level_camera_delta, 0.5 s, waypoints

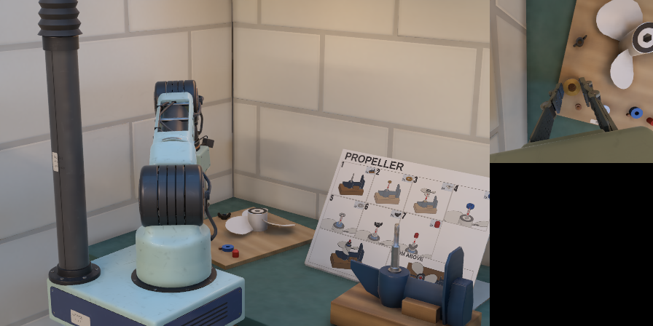R -134 679 2011, 7 98 18, 93 0 -37, 39. Base. Camera 744, 0 26 96, 100 0 0

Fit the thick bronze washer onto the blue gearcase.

R559435426500500500495 B500500500
